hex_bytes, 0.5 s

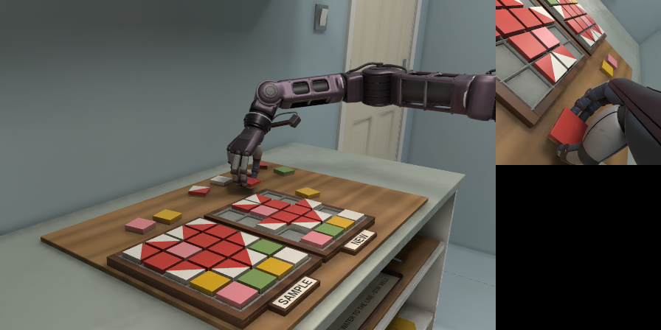R 11 317 1000, 0 100 0, -54 0 -84, 36, tips 13 14 105, 20 62 106, 5 62 105, -9 33 52, -18 33 47. Base. Camera 360, 1 27 96, 100 -4 0

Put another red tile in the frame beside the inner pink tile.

A52B947158A47FF850BD98008008008008008008008008008017FF7EF8048077EE800800800
